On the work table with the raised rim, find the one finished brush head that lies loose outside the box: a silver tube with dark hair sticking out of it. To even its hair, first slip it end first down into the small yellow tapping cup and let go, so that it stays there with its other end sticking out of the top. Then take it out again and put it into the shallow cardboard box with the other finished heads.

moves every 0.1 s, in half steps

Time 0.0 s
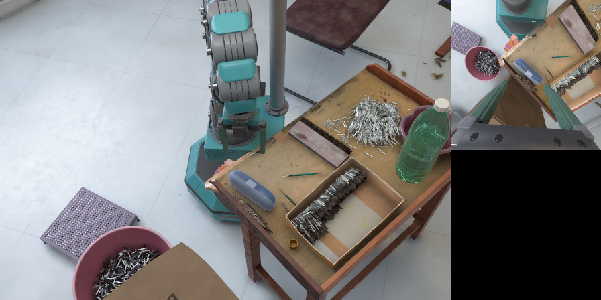C554 R491725415500600500600500490080e484661474

R499498501500500500460
R497508508503504500460
R495522515506510500460
R494532525510520499500
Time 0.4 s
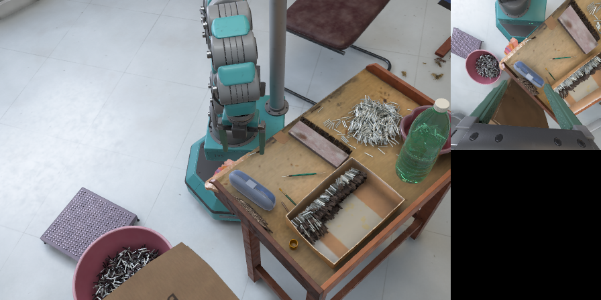C554 R490728417500600503599501484077e484661474

R492542532516528496500
R492550538520536495460
R492554541523544492460
R493554539524548491468
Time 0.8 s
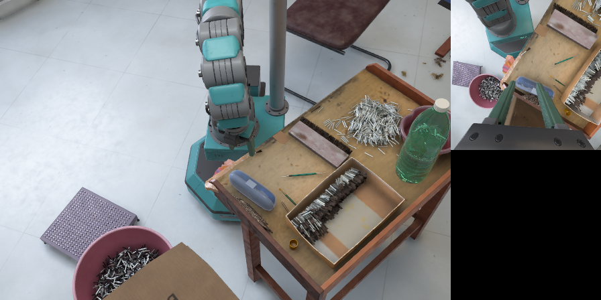C554 R489740426508598518590501456041e481664473

R493556539524548488500
R495556538523548486500
R495556538522548485500
R496556534519548482500
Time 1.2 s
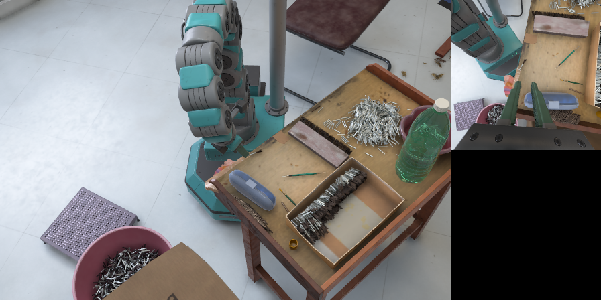C554 R488753434527592528568503426022e473668471

R496560534517548481500
R499558531515542481500
R502556526510536485500
R505548520507528487500
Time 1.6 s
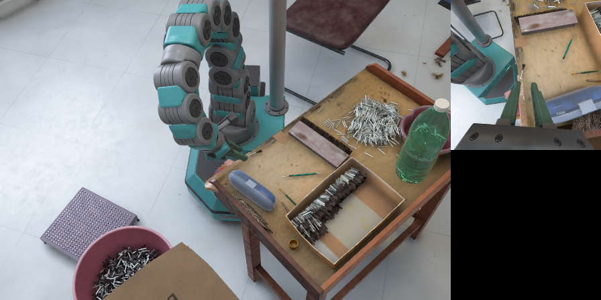C554 R489766440548584526542504409022e461675473

R507536513504518490500
R503522506502510496500
R499508501500504500500
hold
hold
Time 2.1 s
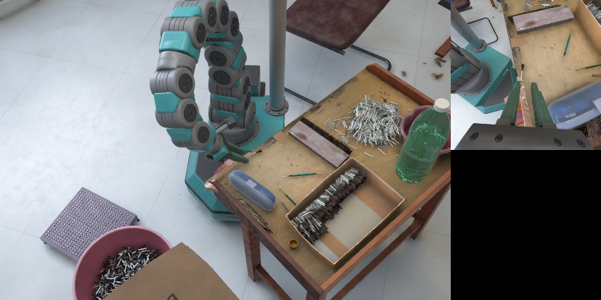C554 R489770441552582524536504407022e457678473

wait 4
R499498501
hold
hold
R508506512500502500500
R516510523
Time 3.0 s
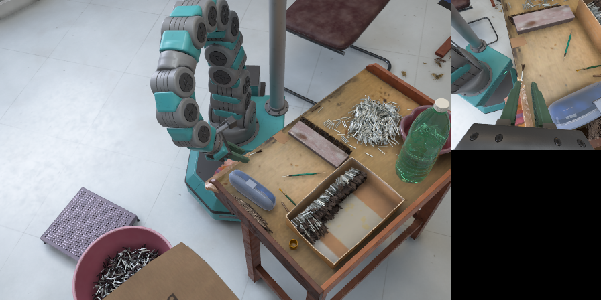C554 R490771442552582524536504407022e457678474

R518512524500502500500
R514514517
R508514509500502500500
R506512506
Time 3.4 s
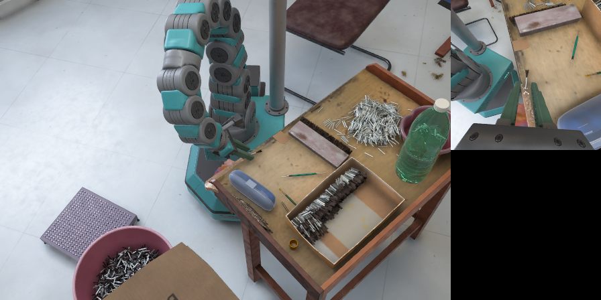C554 R493774446552582523534504406022e459679477

hold
R501504504500500500478
hold
hold
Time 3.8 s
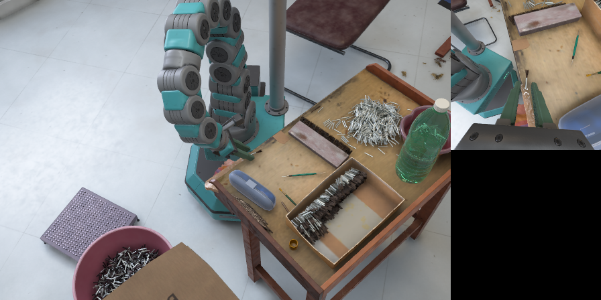C554 R493775446553582522534504406023e459679478

hold
hold
hold
hold
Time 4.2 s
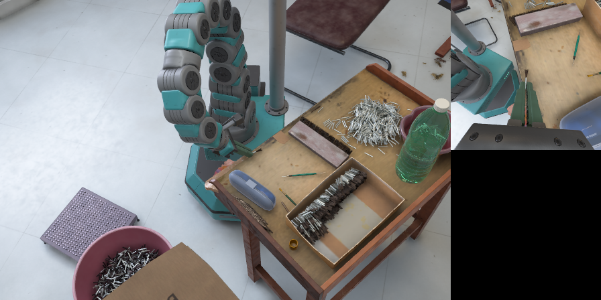C554 R493775447553582523534504406003e459679477

hold
R502488496499500501500
R504470490497500506500
R506448480495502513500
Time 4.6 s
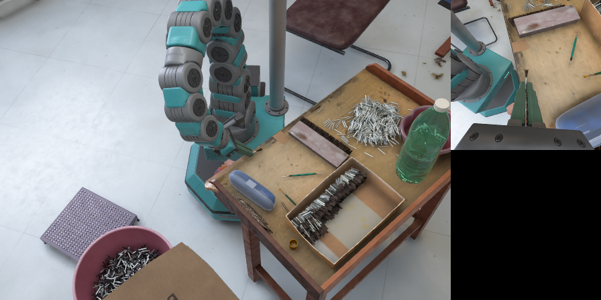C554 R494772446551583522534504406003e461677479

R506432463491504520500
R511426437488504528500
R519430416488506537500
R526444397485508542500
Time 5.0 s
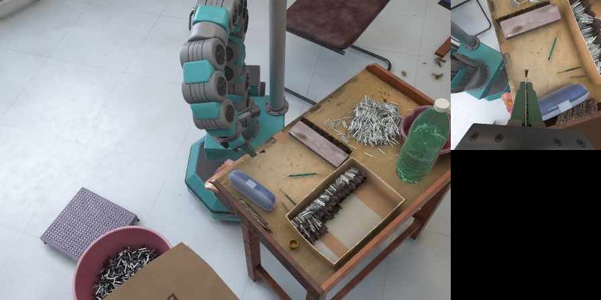C554 R497756433532594514530504405003e481669479

R531460388483508546500
R532472380482506551500
R534480382482506551500
R532486392483506546500
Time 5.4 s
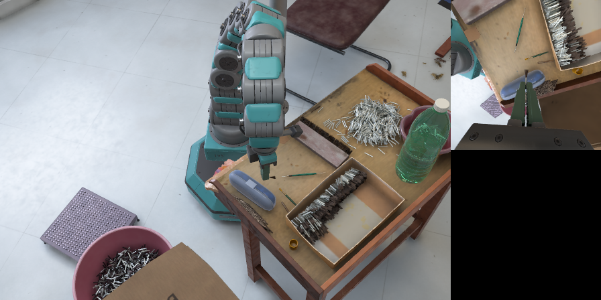C554 R504749408495600501524503403003e508673467

R530490402488506542500e568542427
R526496411489504535500e547540425
R521502424491502528500e534540431
R518504433491502525500
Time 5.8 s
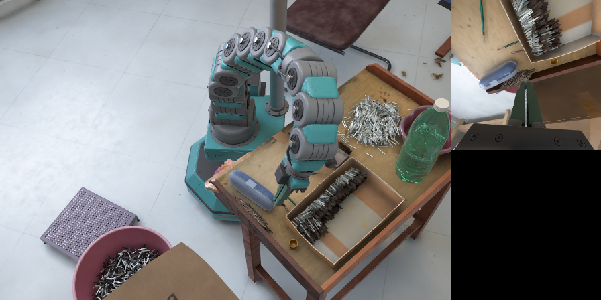C554 R511748388467594494520501402003e520682451

R518506435492502524500
R515516441494504522500e526544431
R515526444494504520500e535536436
R514532459497502517500e536534454
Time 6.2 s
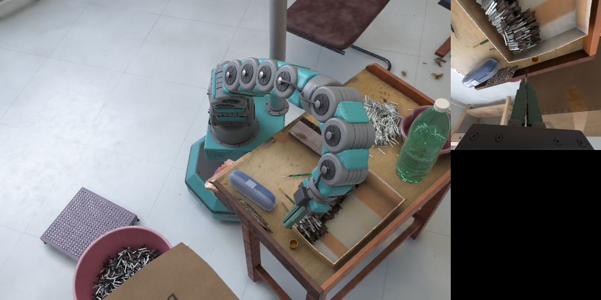C554 R515751375451587491518500402003e525691436

R506530478498500513500e530522479
R500518492
R499506499497500503500
hold
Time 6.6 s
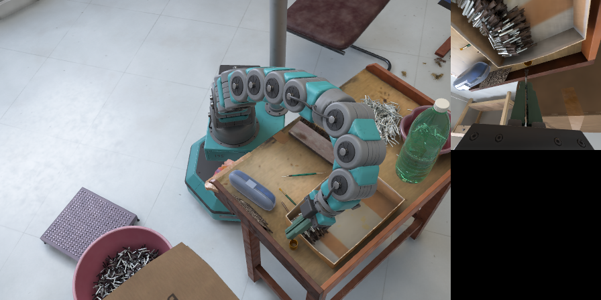C554 R516756372446584491517500402003e529694433

hold
hold
hold
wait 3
R500508500
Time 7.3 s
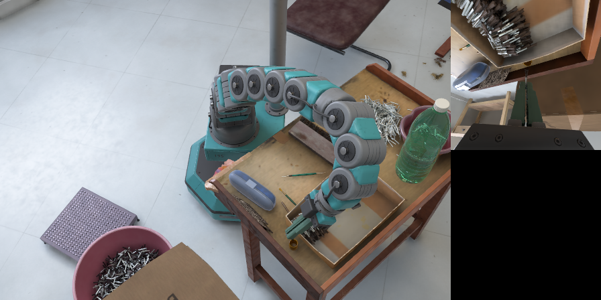C554 R516756371446584490518500402003e530694433

R500516500
R500516503
R500514503
R500518503
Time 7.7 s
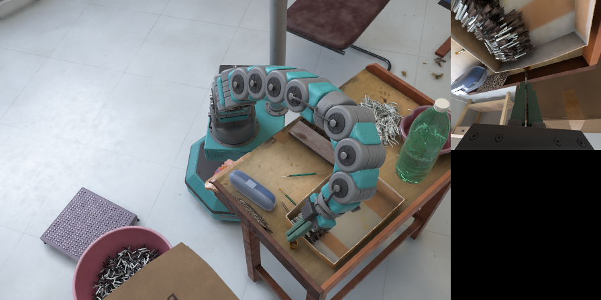C554 R517760371446584490518499402003e530695433

R500522503
R500524503
R501522501
hold
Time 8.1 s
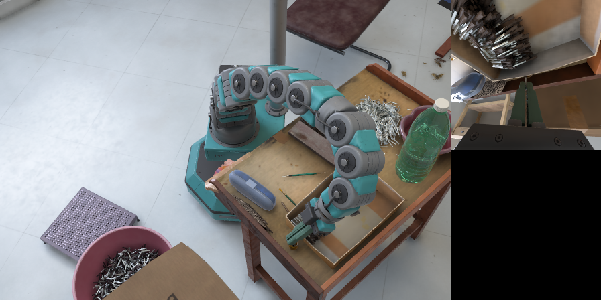C554 R517766371446584490518500402003e531697433

R500500500
R499498501
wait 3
R499498501500500500520
hold
hold
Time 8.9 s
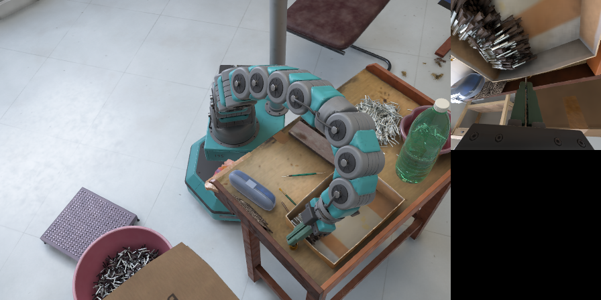C554 R517766371446584490518500402003e532697433

hold
hold
hold
R503490503
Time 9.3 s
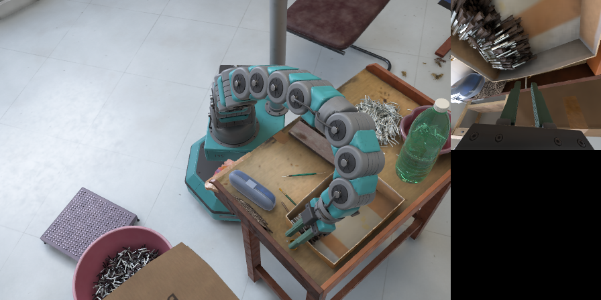C554 R517766371446584490518500402023e532697433

R508478503
R511472503
R511472503
R507478504
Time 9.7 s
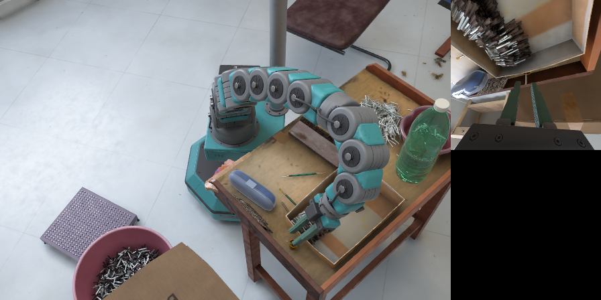C554 R520760372446584490518500402023e532696433

R503488503
hold
hold
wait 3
R500496500
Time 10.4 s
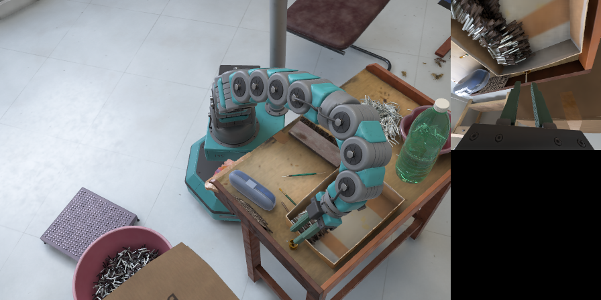C554 R520759372446584490518500402023e532696433

hold
hold
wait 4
R492510500503498500500
R486522500503496500500
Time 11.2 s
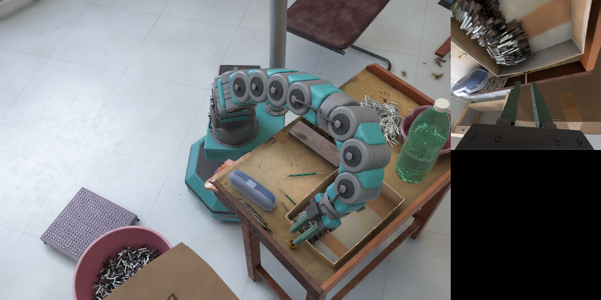C554 R519761372446584491519501402023e532697432

R483526500503494500500
R484526501
R486524500
R489516500500498500500
